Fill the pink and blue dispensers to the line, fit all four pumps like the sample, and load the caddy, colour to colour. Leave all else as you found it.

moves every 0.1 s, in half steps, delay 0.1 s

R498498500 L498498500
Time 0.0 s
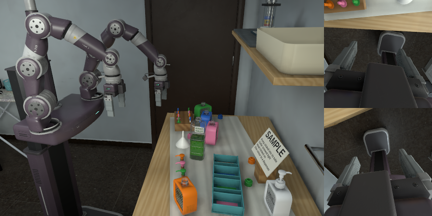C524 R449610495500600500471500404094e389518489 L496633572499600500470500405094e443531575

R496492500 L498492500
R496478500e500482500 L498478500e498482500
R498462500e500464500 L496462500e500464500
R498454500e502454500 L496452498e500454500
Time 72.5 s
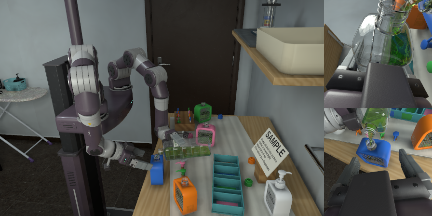C524 R481655467578554531537500407094e438556436 L518648469538496408511599500072e491582529

hold
hold
hold
hold
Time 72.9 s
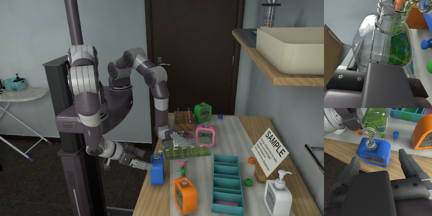C524 R481655467578554531537500407094e438556436 L518648469538496408511599500072e491582529

hold
hold
L498496502500500496500
L498494502
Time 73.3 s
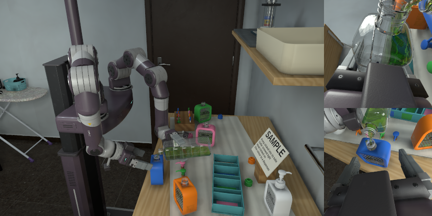C524 R481655467578554531537500407094e438556436 L518648469538496408511599500072e491582529

L498494502500500496500
hold
L498496504
hold
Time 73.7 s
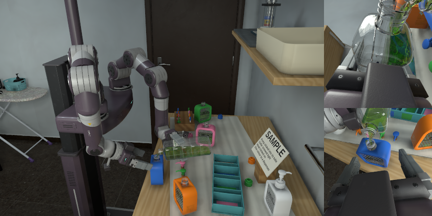C524 R481655467578554531537500407094e438556436 L518647469538495408514599501072e491582529

L498496502498500498500
hold
L498496502
hold
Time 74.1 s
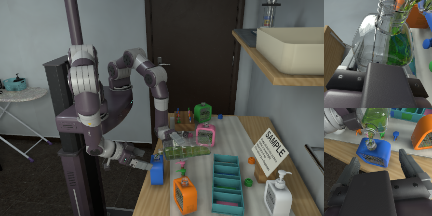C524 R481655467578554531537500407094e438556436 L518647469538494408514599500072e491582529

L498496502500500498500
hold
L498496502
hold
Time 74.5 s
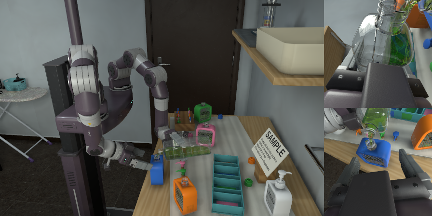C524 R481655467578554531537500407094e438556436 L518647469538494408515599500072e491582529

hold
L498496504500500498500
hold
L498496502
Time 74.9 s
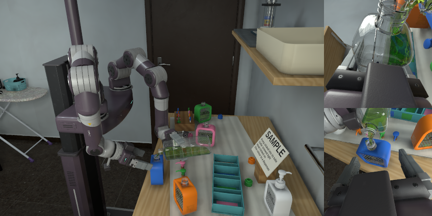C524 R481655467578554531537500407094e438556436 L518647469538494408516599500072e491582529

hold
L498496502500500498500
hold
hold
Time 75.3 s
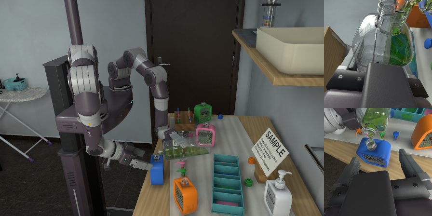C524 R481655467578554531537500407094e438556436 L518647469538494408516599500072e491582529

hold
hold
hold
L496496502
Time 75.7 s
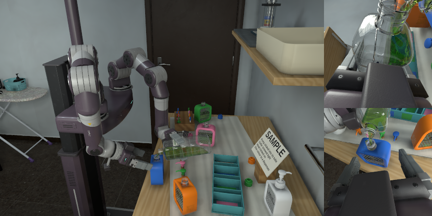C524 R481655467578554531537500407094e438556436 L518647469538494408517599500072e491582529

hold
hold
hold
hold
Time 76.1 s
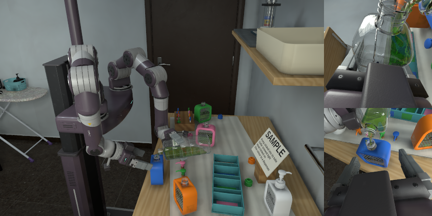C524 R481655467578554531537500407094e438556436 L517646469538494408517599500072e490582529

hold
hold
L498498502
hold
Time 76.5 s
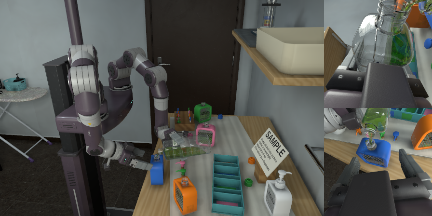C524 R481655467578554531537500407094e438556436 L517646469538494408517599500072e490582529

hold
L498496504500500498500
L498494504500500496500
L498494502
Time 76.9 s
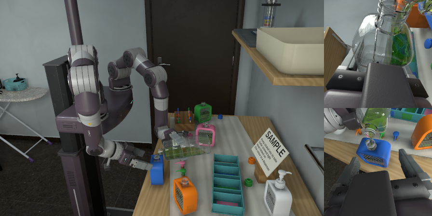C524 R481655467578554531537500407094e438556436 L517646469538494408517599500072e490582529

L498494502498500496500
hold
hold
hold
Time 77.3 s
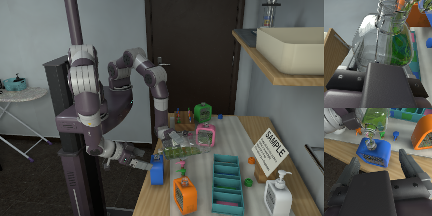C524 R481655467578554531537500407094e438556436 L517646469538492408520598500072e490582529

L498496502
hold
L498496502500500498500
hold
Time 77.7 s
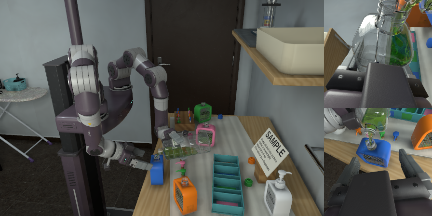C524 R481655467578554531537500407094e438556436 L517646469538492408520598500072e490582529

hold
hold
hold
hold
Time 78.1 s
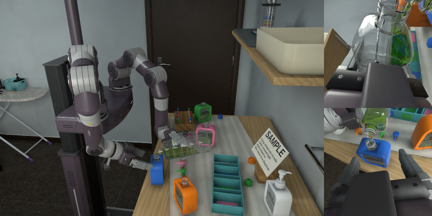C524 R481655467578554531537500407094e438556436 L517646469537492408520598500072e490582529

hold
hold
L498498502
L496498502
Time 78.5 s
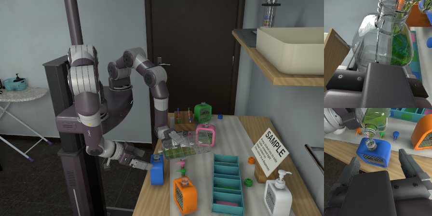C524 R481655467578554531537500407094e438556436 L517646469537492408520598500072e490582529

hold
hold
hold
hold
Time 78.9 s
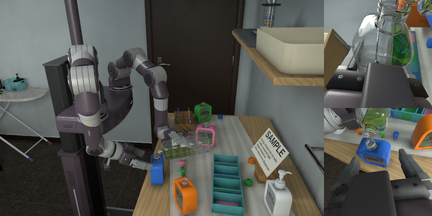C524 R481655467578554531537500407094e438556436 L517646469537492408520598500072e490582529

hold
hold
hold
L494502502500500506500
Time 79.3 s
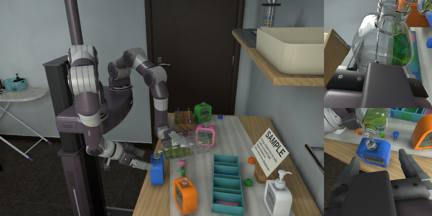C524 R481655467578554531537500407094e438556436 L517646469537492408520598500072e490582529

L492508504500500514500
L494512504500500518500
L498514502500500518500
L500510502502500518500
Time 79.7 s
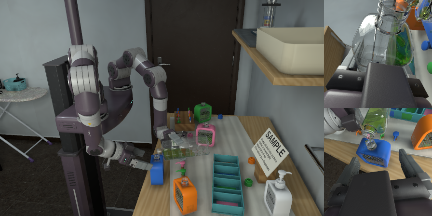C524 R481655467578554531537500407094e438556436 L516647469538495408512599500072e490582529

L500504502502500516500
hold
hold
hold
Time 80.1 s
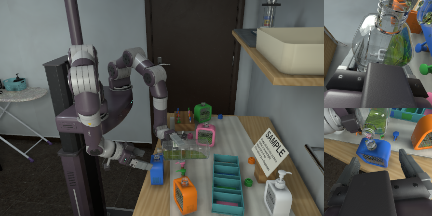C524 R481655467578554531537500407094e438556436 L516649469538500408502600501072e490581528

hold
hold
hold
hold
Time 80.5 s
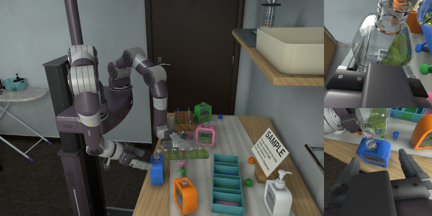C524 R481655467578554531537500407094e438556436 L516649469538500408502600501072e490581528

hold
hold
hold
hold
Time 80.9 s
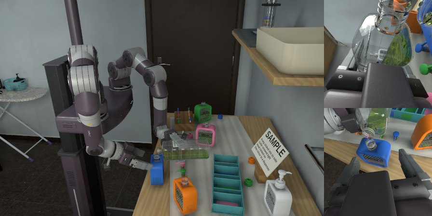C524 R481655467578554531537500407094e438556436 L516649469538500408502600501072e490581528

hold
hold
hold
hold
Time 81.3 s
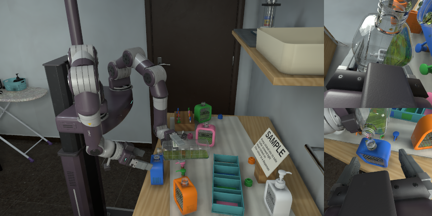C524 R481655467578554531537500407094e438556436 L516649469538500408502600501072e490581528

hold
hold
hold
hold
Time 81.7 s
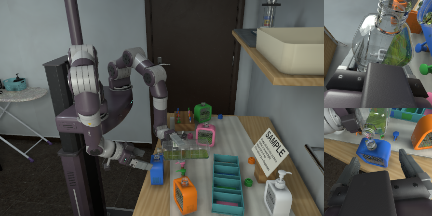C524 R481655467578554531537500407094e438556436 L516649469538500408502600501072e490581528

hold
hold
hold
hold
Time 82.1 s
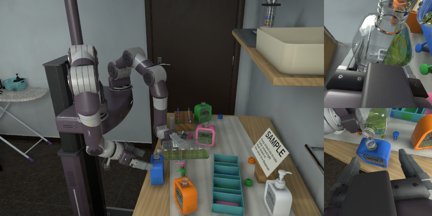C524 R481655467578554531537500407094e438556436 L516649469538500408502600501072e490581528

R520490496500514510486 L500470502
R540480491500528520500 L500442504496498504500
R544472487499538524500 L506430510488490514500
R540468481500544522500 L512434518477480524500
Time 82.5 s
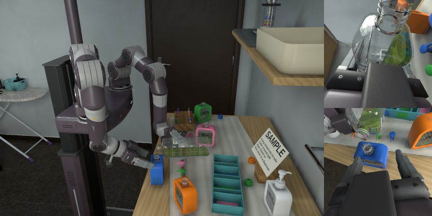C524 R485654465577560524528503404080e445551441 L516644469539500408501600500072e489575529

R535468473500548520500 L519448528473474529500
R531468465500552518500 L525464539471472533500
R527472459498554516500 L531482545471472533500
R527476457498556514500 L533494549471470533500
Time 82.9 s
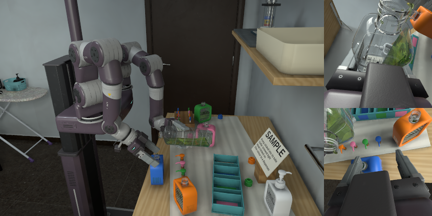C524 R493647460570571499494505400080e454537458 L521633474554495416481597482072e486568528

R525482459498556510500 L533500549469470533500
R525490461496554506500 L531502549469470533500
R525500467496552504500 L529504549471470533500
R527510475496550502500 L529504549471470535500
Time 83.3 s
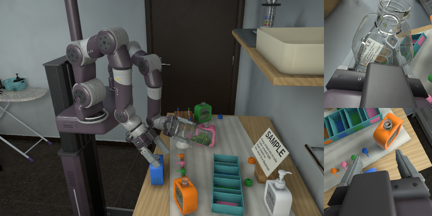C524 R499644451559576472455502411080e458531470 L528633484572495430464583458072e484567528

R528518483496550500500 L529506549471472535500
R530522487494550500500 L529506549471472533500
R530524491492550498500 L529508549471470533500
R530528493492550496500 L527508549471470535500e500474502
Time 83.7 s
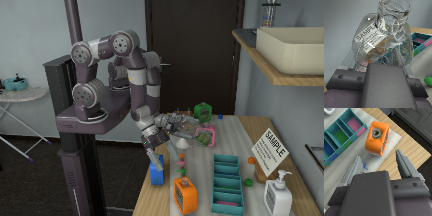C524 R505647446545575452427500432080e468535477 L534635493584504446456562435072e483564528

R530530495492548496500e546528519 L527508549471470535500e506470504
R528528499492542496500e549550527 L527508551471470533500
R516518502494526496500e536534519 L525514551471470533500
R504504502498510498500 L525520549471472533500
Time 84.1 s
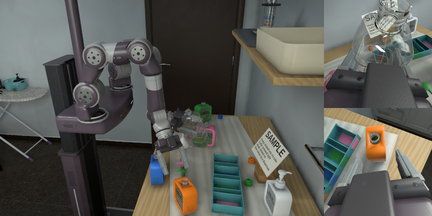C524 R512653445528572436408500461080e480545484 L541637503591518464460536416072e484558529

R498500500 L519536540473472533500
L513548532475472533500
L506554520479478528500
L502552510486486518500
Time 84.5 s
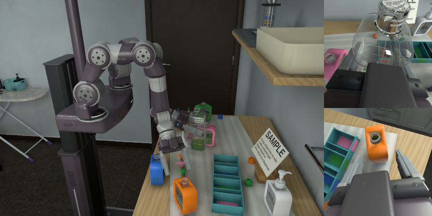C524 R513654445525571434406501465080e482546485 L546644511591535477473509404072e486556531

L498532504494492508500
L496510504498498504500
hold
L498496502
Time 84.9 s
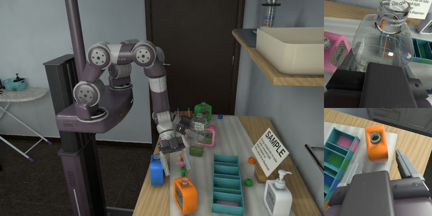C524 R513654445525571434406500465080e482546485 L546652513589541481479501402072e488559531

hold
hold
L498510500
L498520502
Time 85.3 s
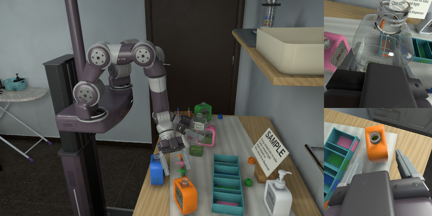C524 R513654445525571434406500465080e482546485 L546652513589541481479500402072e488559531

L498520502
L498514502
L498508502
L496506502500500500522
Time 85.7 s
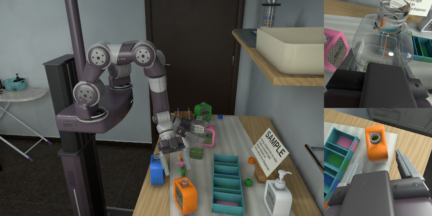C524 R513654445525571434406500465080e482546485 L546656513589541481479500402072e489563530

hold
L498502502
hold
hold
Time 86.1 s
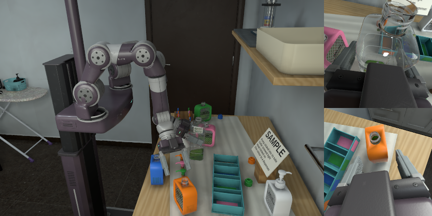C524 R513654445525571434406501465080e482546485 L546657513589541481479500402094e489564530

hold
hold
hold
hold
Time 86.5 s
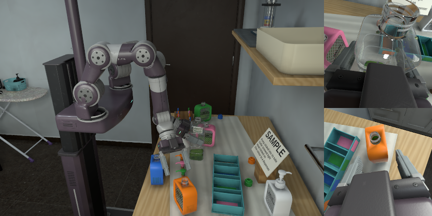C524 R513654445525571434406500465080e482546485 L546657513589541481479500402094e489564530

hold
R506514484500502500500
R515530468
R517538460500502500500
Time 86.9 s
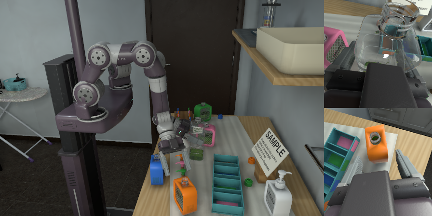C524 R514655444525571434406500465080e483547484 L546657513589541481479500402094e489564530

R515538462
R511532468
R509526474
R506520482
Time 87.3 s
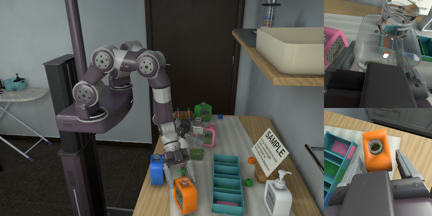C524 R517664435524571434406500466080e486555477 L546657513589541481479500402094e489564530

R504514486
R502508492
R500504496
hold
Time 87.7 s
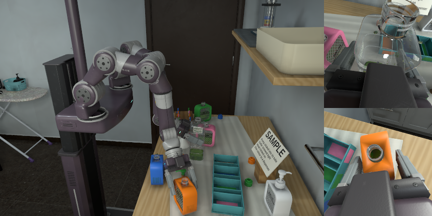C524 R518667432524571434406500466080e488559474 L546657513589541481479500402094e489564530

hold
hold
R500498502500500500460
R500498502500500500460
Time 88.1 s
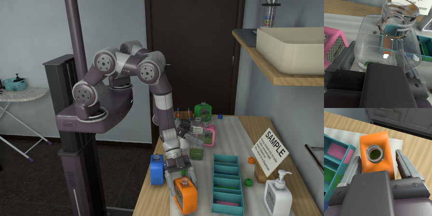C524 R518668432524571434406500466080e488559474 L546657513589541481479500402094e489564530

R498498502500500500460
R498498502500500500490
R498498502500500500490
R498498502498500500490
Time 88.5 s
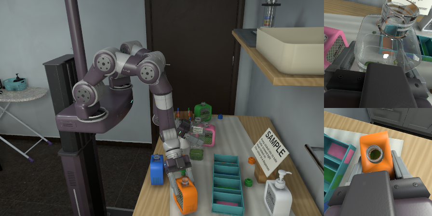C524 R519668432524571434406501466058e488559474 L546657513589541481479500402094e489564530

hold
hold
hold
R498498500500500500500
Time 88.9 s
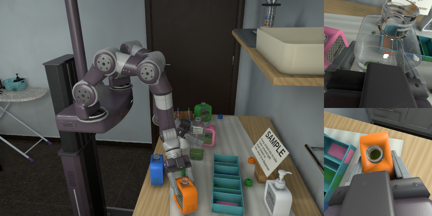C524 R519668432525571434406501466058e488560474 L546657513589541481479500402094e489564530

hold
hold
hold
R498466502 L470494507
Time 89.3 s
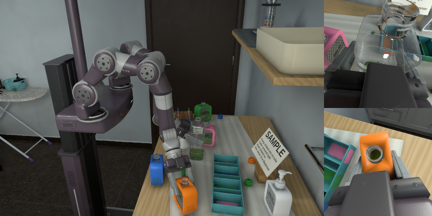C524 R518668432525571434406501466058e488559474 L546657513589541481479500402094e489564530

R498434504 L440490513
R502410512500498500500 L414486518
R507400526500494500500 L406486520500500502460
R519400546502488498500 L426492512498508518460
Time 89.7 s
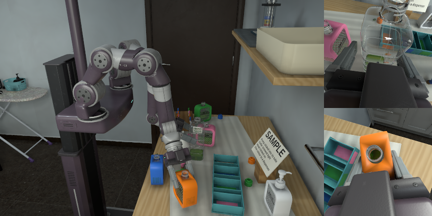C524 R519657432525571434406500465058e484550475 L536656515589541481479500402094e483562527

R529408565502484498500 L456502505497516538460
R534416577502482500500 L476508501497522550476
R534424585504480500500 L482508504497522556500
R534428591506476498500 L478506512501522562500
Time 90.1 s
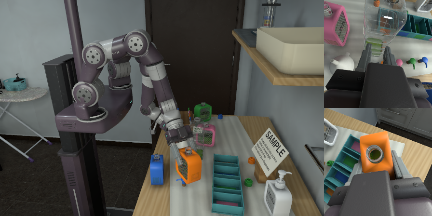C524 R523639444531572438410501456058e477534483 L525656516576559473471494405030e482552532

R532432591506476498500 L471502529505518566500
R532434593506474498500 L479496562513506564500
R534436597506472496500 L492492592519492558500
R534440601506470496500 L506488612519480544500
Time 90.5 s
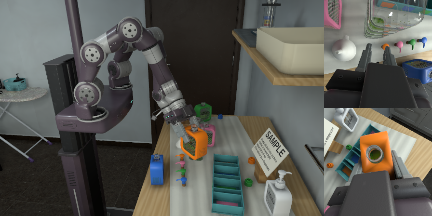C524 R531625462542575448419504441058e469523491 L520657522539587469466482408030e488538547

R534442603506468496500 L511486618519474528500
R530448607506466496500 L509484618518470518500
R528452607506466496500 L505482616514470512500
R526456611506466496500 L503482616512470508500
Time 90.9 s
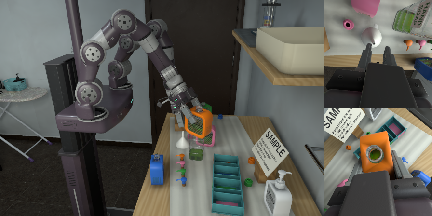C524 R538614483553575462434508425058e463517496 L522654545521597485486488402030e493531560

R526462613506466494500 L503484614510472506500
R525470615504464494500 L499486614510474504500
R527478617504464494500 L499490614508476502500
R525488617502464494500 L500496612508478502500
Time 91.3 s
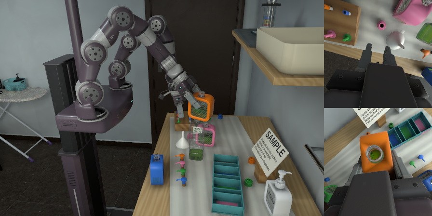C524 R543607506563575478454513412058e460515501 L523652568518598495506494400030e493528574

R525498617502464494500 L499500614508478502500
R527510615500464494500 L500506610506480502500
R528518613500464492500 L498510606506482502500
R528530609500464494500 L498512596504486502500
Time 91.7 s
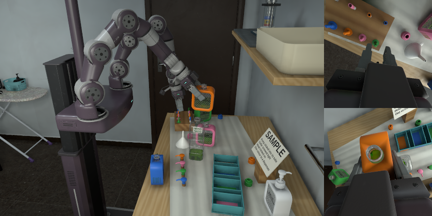C524 R550607530569573495478514403058e464519508 L523652591517598501521498402030e493529587

R528540605498464494500 L496510584504488500500
R528548599496466494500 L496508572504490500500
R526554593496468494500 L497506560504492500500
R526562589494468496500 L497502536
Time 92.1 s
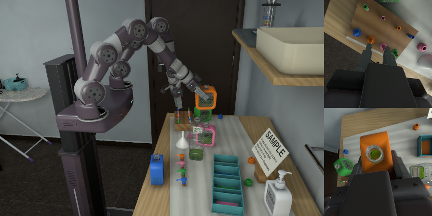C524 R556616552571570510503512401058e471529518 L523656608516599504529500404030e495532599

R526570585494468496500
R524574577494470496500
R522578571494472496500
R519582560492474496500
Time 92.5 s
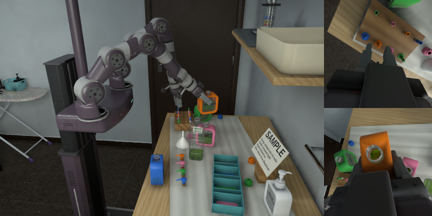C524 R562631569568570522524507403058e480545526 L523656613516599506531500405030e495532602

R517586552494476498500
R511582540494478498500
R507576526496482498500
R504564514496486498500
